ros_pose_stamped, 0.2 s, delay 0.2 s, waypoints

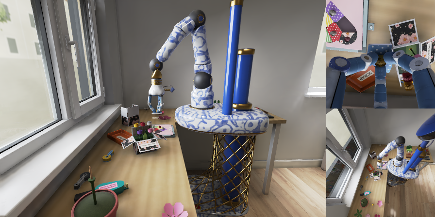R 329 146 197, 0 2 -100, 25 97 2, 10, tips 0 -13 145, 12 7 145, -11 6 146. Base. Camera 176 1044 445, 13 -96 -26, -99 -13 -2
pose: {position: {x: 0.3286, y: 0.1457, z: 0.1967}, orientation: {x: 0.127, y: 0.992, z: 0.008, w: 0.001}}
gripper: {position: 0.0102}
thumb: {thumb_x: 0.0000, thumb_y: -0.0130, thumb_z: 0.1454}
index: {index_x: 0.0116, index_y: 0.0069, index_z: 0.1455}
middle: {middle_x: -0.0113, middle_y: 0.0063, middle_z: 0.1455}
base: {forward: 0.0000, left: 0.0000, turn_left: 0.000}

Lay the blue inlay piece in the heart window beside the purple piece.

pose: {position: {x: 0.3409, y: 0.0611, z: 0.1121}, orientation: {x: -0.085, y: 0.996, z: 0.001, w: 0.003}}
gripper: {position: 0.0000}
thumb: {thumb_x: 0.0000, thumb_y: -0.0007, thumb_z: 0.1386}
index: {index_x: -0.0051, index_y: -0.0030, index_z: 0.1347}
middle: {middle_x: 0.0056, middle_y: -0.0027, middle_z: 0.1346}
base: {forward: 0.0003, left: -0.0001, turn_left: -0.001}
